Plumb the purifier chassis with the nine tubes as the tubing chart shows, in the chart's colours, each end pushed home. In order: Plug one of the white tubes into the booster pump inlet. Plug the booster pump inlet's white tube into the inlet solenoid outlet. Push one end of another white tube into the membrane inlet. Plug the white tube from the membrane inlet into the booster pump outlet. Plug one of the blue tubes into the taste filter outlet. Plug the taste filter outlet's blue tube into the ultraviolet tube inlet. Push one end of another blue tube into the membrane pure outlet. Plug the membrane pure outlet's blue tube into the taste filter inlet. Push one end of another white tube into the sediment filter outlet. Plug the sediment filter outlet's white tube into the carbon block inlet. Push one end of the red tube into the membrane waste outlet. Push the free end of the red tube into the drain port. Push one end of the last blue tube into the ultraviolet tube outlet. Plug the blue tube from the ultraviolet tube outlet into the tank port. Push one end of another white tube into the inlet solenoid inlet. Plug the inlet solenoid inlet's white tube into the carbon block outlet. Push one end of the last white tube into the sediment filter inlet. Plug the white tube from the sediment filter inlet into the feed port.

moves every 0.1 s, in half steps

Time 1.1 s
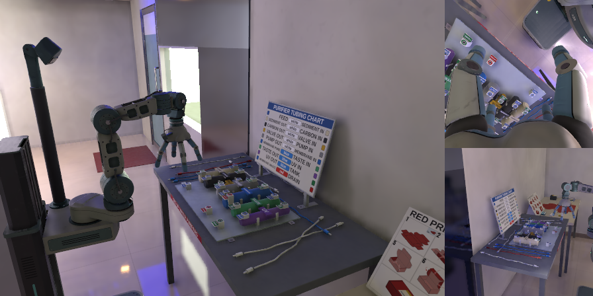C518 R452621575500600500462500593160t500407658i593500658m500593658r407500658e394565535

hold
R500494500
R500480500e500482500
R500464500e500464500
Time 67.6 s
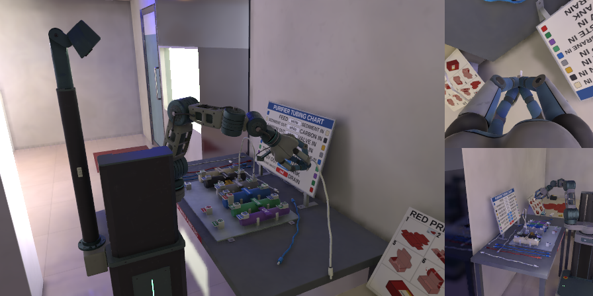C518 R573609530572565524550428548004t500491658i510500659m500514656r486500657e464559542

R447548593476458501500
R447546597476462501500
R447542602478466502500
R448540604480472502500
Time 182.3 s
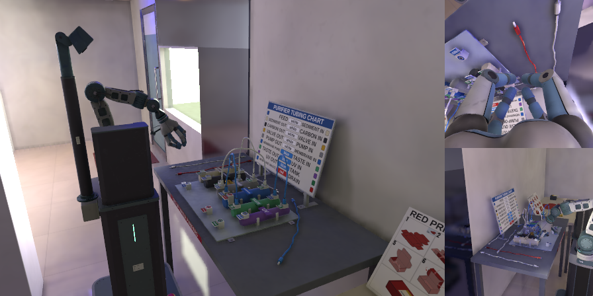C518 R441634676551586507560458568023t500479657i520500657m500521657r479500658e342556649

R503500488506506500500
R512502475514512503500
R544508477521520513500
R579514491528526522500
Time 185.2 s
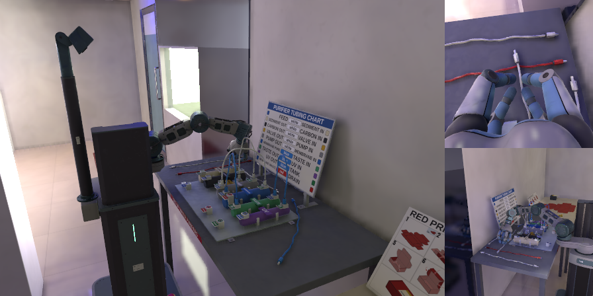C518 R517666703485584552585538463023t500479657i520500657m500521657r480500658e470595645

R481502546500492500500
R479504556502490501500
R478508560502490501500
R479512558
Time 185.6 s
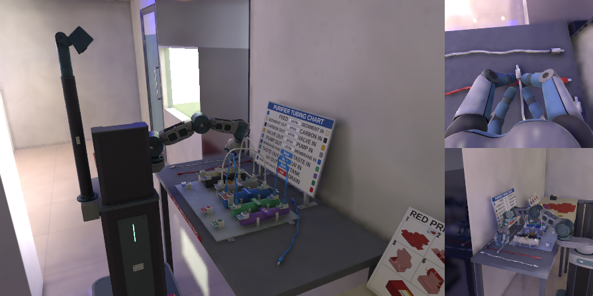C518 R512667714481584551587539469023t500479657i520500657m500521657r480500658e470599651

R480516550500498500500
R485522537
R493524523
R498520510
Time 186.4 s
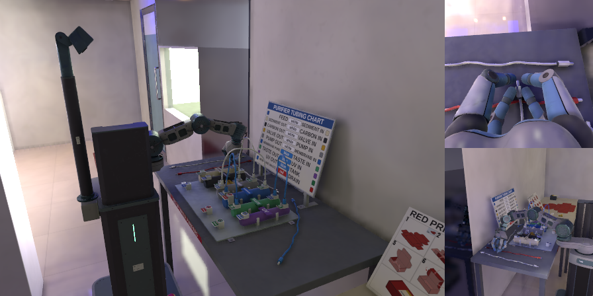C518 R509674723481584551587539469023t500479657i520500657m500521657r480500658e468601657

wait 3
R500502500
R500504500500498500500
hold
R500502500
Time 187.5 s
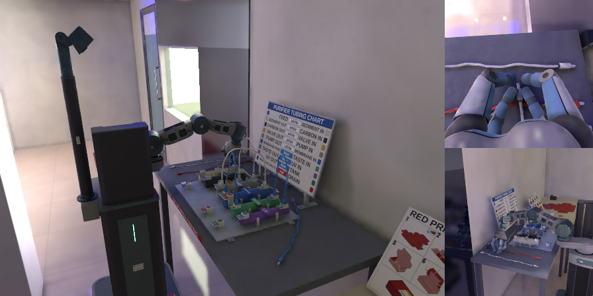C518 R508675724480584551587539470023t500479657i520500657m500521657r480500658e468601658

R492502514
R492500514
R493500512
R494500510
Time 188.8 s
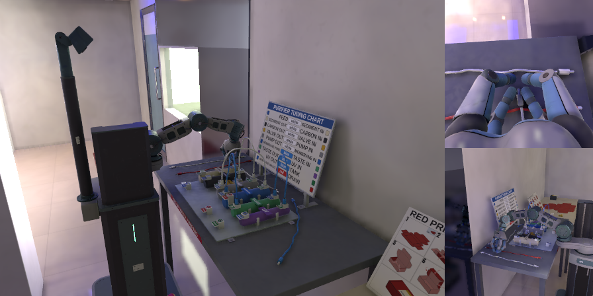C518 R507672726481584551587538469022t500479657i520500657m500520657r480500658e466598659

R510512480
R503514493
R501514498
R501512498
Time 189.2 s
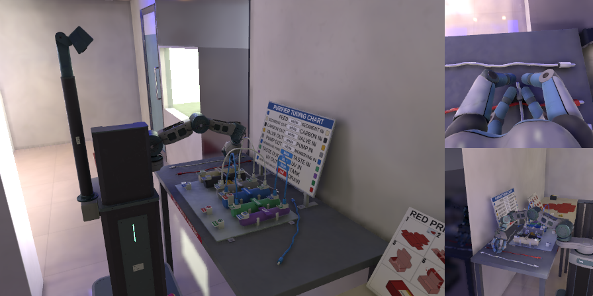C518 R509675724481584551587538470022t500479657i520500657m500520657r480500658e468600658

hold
R500506500
Rm500501500
hold
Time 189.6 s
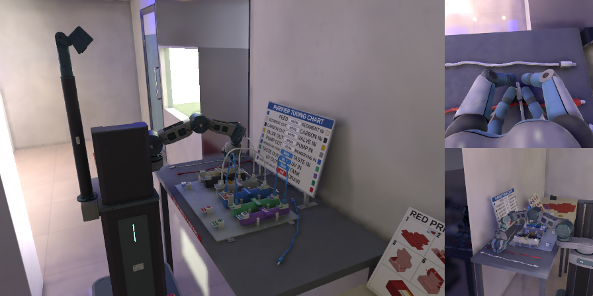C518 R508675723481584551587538470022t500479657i520500657m500520657r480500657e468600658

hold
hold
R498508506r499500501
R496508511499500502500m500501501
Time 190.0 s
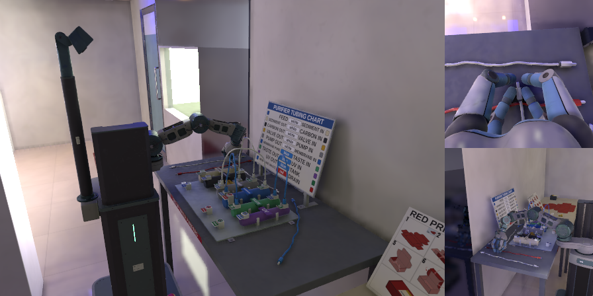C518 R508676723481584551587538470022t500479657i520500657m500520657r480500657e467600658

R493508517r498500501
R489508522
R486508524
R486510524
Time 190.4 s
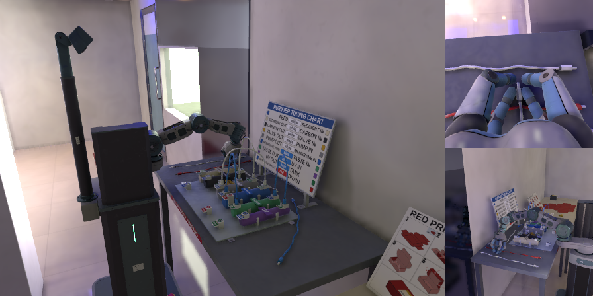C518 R507676726481584551587538469022t500479657i520500657m500520657r480500657e467600660

R489510517
Rm500502501
hold
hold
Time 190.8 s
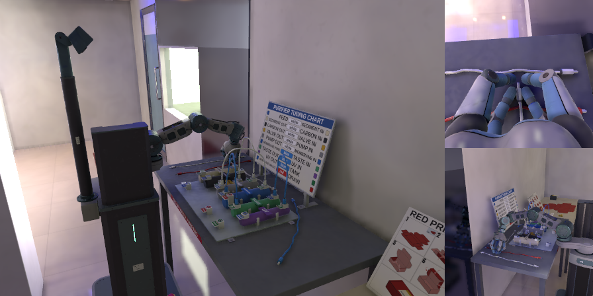C518 R507676728481584551587538469022t500479657i520500657m500520657r480500657e466600661

R495502507m500502502r498500502
R495494507501498503500r497500502
R498492499
R503492486
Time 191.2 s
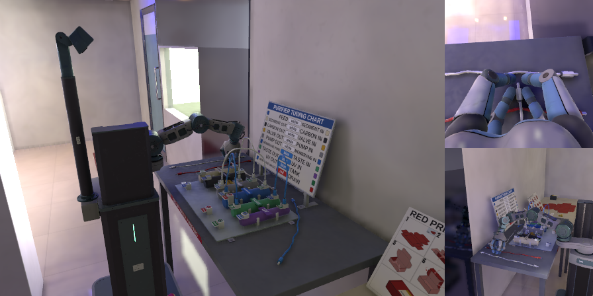C518 R506674728480584551587539470024t500479657i520500657m500522659r478500659e467601661

R508496480m500499499r501500499
R511504478m500498499r502500499
R508512486
R502514494m500499499
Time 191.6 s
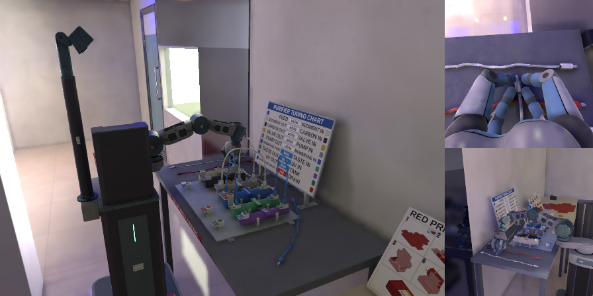C518 R508675724480584551587539470022t500479657i520500657m500520658r479500658e468601658

R500514500r501500499
R499514502
R499514502
hold
Rr499500501
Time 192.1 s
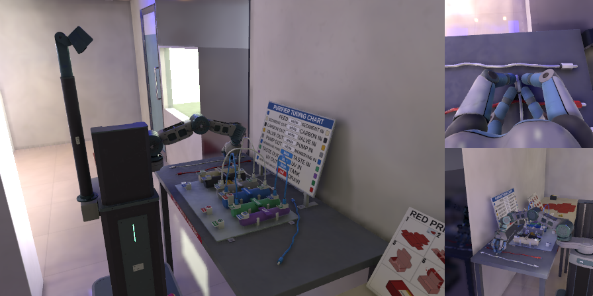C518 R508676724480584551587539471021t500479657i520500657m500520657r480500657e468601658

hold
R500512500t500498500i502500500m500504501r496500501
R500506500
R500500500m500505502r495500502
Rm500505502
R501500498m500505502r496500502
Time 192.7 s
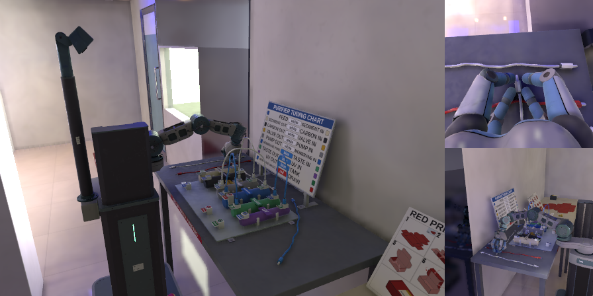C518 R508675724480584551587539470025t500478657i522500657m500521657r478500657e468601658

R501502496498500499500r496500502
R502502494
R503504493496500499500
R506504490496502500500
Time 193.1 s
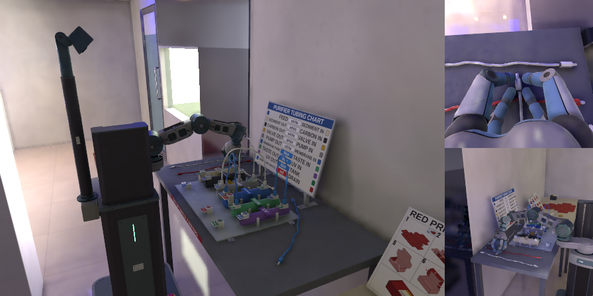C518 R508675723481585550588538470026t500477657i522500657m500522657r478500657e468601658

R506504490496502500500
R506504491496500499500
R502504494m500504502r496500501
hold
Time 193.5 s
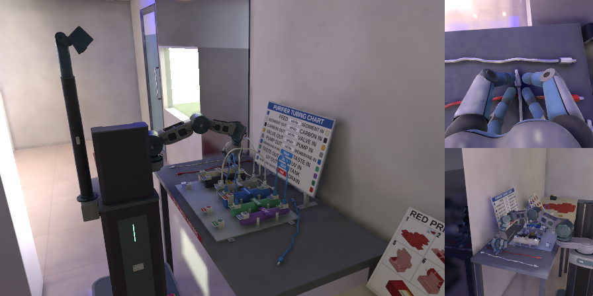C518 R509675722481586548588537469026t500477657i522500657m500522657r478500658e468600658

hold
R501508498t500505500i495500500m500496500r504500500
R500510500m500495500
R500512500t500505500r504500500
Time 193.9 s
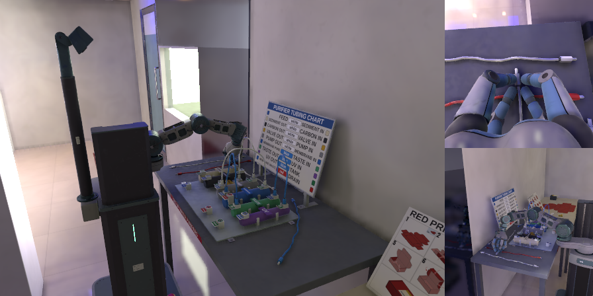C518 R510676721481586548588537469017t500482658i519500657m500517657r482500657e468601658

R497512501t500505500i495500500m500496501r504500501
Rt500505500i495500500m500497501
R497510503t500505500i495500500m500497501r503500501
Rt500505500i495500500m500501500r504500500
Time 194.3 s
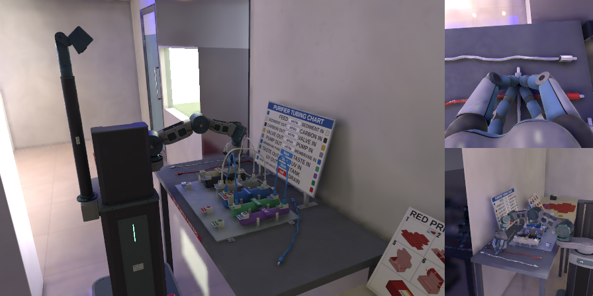C518 R510676721482586548588536469009t500487658i514500657m500515658r485500658e468600658

Rt500505500i495500500r500500501
Rt500500499i495500500r499500500
Rt500502499i498500499m500498500r502500500
Rt500507496i492500495m500491496r509500496
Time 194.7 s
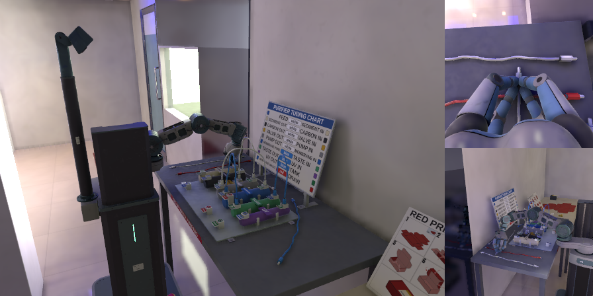C518 R510676721482586548588536469008t500488658i512500658m500515657r485500657e468600658

Ri492500495
hold
hold
R495496502
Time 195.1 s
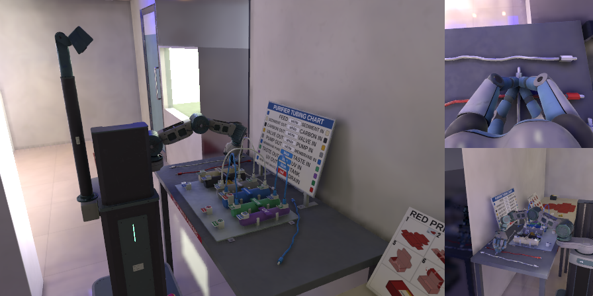C518 R510676721482586548588537469006t500490657i511500657m500515657r486500657e468600658

R493476501
R487438499503500499500
R484404496507500494500
R481384499509500482500t500504497m500493496r508500496
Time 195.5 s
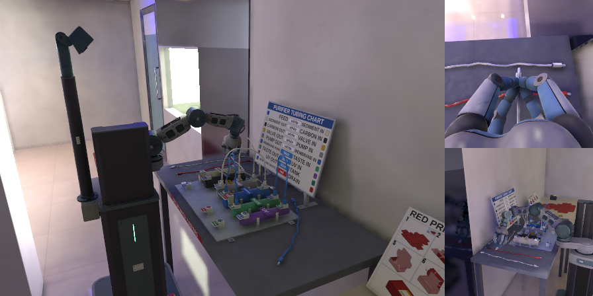C518 R507661721485585551589534470006t500490657i510500657m500515657r486500657e464592656

R478378502511498472500
R476376506509498467500t500504498
R481376505506498464500
R483378506503496460500
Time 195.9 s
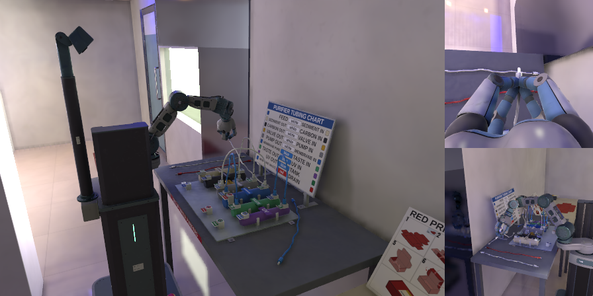C518 R504634722506582557595512472006t500490657i510500657m500515657r486500657e443570656

R481378505502494458500
R483378506501492455500
R483380504499492454500
R481382503495494453500
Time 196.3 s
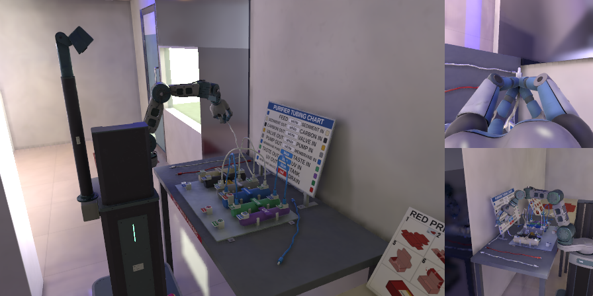C518 R501608723530576558595480478006t500490657i510500657m500515657r486500657e422559656

R480382501492498451500e396478512
R477382497490502451500
R473384493488506450500
R466390482483510452500
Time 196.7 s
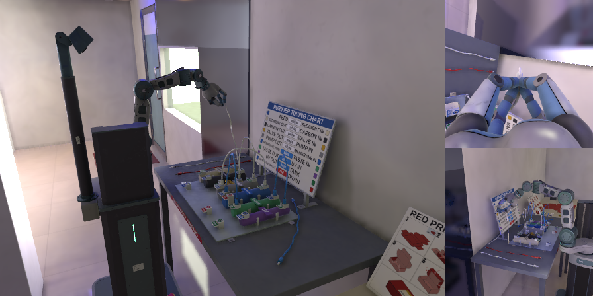C518 R496582721557564552581445480006t500490657i510500657m500515657r486500657e399555658

R455398471477512454500
R439416458472514456500
R427438440469516459500
R418468426464520466500
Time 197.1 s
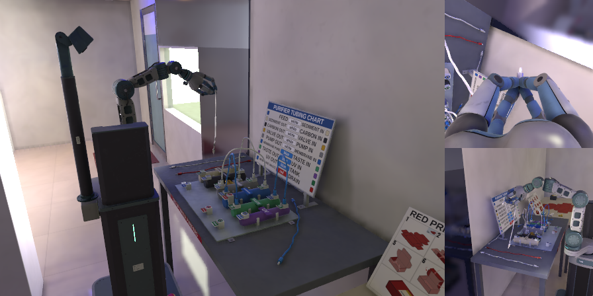C518 R483566711579552534558420487006t500490657i510500657m500515657r486500657e375555657

R417494417459522473500
R418516413456522480500
R425534414455522488500
R436554424458524498500m500493497
